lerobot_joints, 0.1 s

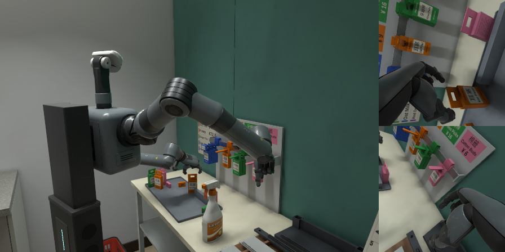R joints 53 132 -95 106 -20 29 112, 398 -543 261, 0 0 -100, 98 17 0, 43, tips 17 6 124, 27 86 125, 6 44 75, -13 40 67. L joints 37 20 -69 101 -11 -77 32, 543 -54 137, 44 37 -82, -75 66 -10, 43, tips 17 -6 124, 27 -86 125, 6 -44 75, -13 -40 66. Torso joints 683. Base. Camera -526 -975 667, 74 65 -18, 66 -75 -2
{"right_j1.pos": 52.6, "right_j2.pos": 132.0, "right_j3.pos": -94.7, "right_j4.pos": 106.5, "right_j5.pos": -19.9, "right_j6.pos": 29.4, "right_j7.pos": 111.6, "right_grip.pos": 45, "right_thumb_x.pos": 16.9, "right_thumb_y.pos": 5.6, "right_thumb_z.pos": 123.7, "right_index_x.pos": 27.2, "right_index_y.pos": 86.3, "right_index_z.pos": 124.9, "right_middle_x.pos": 5.6, "right_middle_y.pos": 43.7, "right_middle_z.pos": 74.6, "right_ring_x.pos": -13.1, "right_ring_y.pos": 40.1, "right_ring_z.pos": 66.6, "left_j1.pos": 36.9, "left_j2.pos": 19.9, "left_j3.pos": -68.7, "left_j4.pos": 101.1, "left_j5.pos": -10.7, "left_j6.pos": -76.9, "left_j7.pos": 32.0, "left_grip.pos": 44, "left_thumb_x.pos": 17.1, "left_thumb_y.pos": -5.9, "left_thumb_z.pos": 123.6, "left_index_x.pos": 27.2, "left_index_y.pos": -86.3, "left_index_z.pos": 125.0, "left_middle_x.pos": 5.6, "left_middle_y.pos": -43.8, "left_middle_z.pos": 74.9, "left_ring_x.pos": -13.1, "left_ring_y.pos": -40.1, "left_ring_z.pos": 66.4, "t1.pos": 683.2, "forward.pos": 0.0, "left.pos": 0.0, "turn_left.pos": 0.0}

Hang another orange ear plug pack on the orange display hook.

{"right_j1.pos": 52.6, "right_j2.pos": 132.0, "right_j3.pos": -94.7, "right_j4.pos": 106.5, "right_j5.pos": -19.9, "right_j6.pos": 29.4, "right_j7.pos": 111.6, "right_grip.pos": 45, "right_thumb_x.pos": 17.0, "right_thumb_y.pos": 5.7, "right_thumb_z.pos": 123.7, "right_index_x.pos": 27.5, "right_index_y.pos": 86.0, "right_index_z.pos": 124.8, "right_middle_x.pos": 5.6, "right_middle_y.pos": 43.7, "right_middle_z.pos": 74.7, "right_ring_x.pos": -13.3, "right_ring_y.pos": 40.0, "right_ring_z.pos": 65.9, "left_j1.pos": 35.9, "left_j2.pos": 19.6, "left_j3.pos": -69.7, "left_j4.pos": 98.8, "left_j5.pos": -12.1, "left_j6.pos": -74.7, "left_j7.pos": 33.4, "left_grip.pos": 44, "left_thumb_x.pos": 17.2, "left_thumb_y.pos": -6.0, "left_thumb_z.pos": 123.6, "left_index_x.pos": 27.4, "left_index_y.pos": -85.6, "left_index_z.pos": 125.0, "left_middle_x.pos": 5.6, "left_middle_y.pos": -43.8, "left_middle_z.pos": 74.4, "left_ring_x.pos": -13.1, "left_ring_y.pos": -40.1, "left_ring_z.pos": 66.5, "t1.pos": 683.2, "forward.pos": -0.1, "left.pos": 0.0, "turn_left.pos": 0.0}
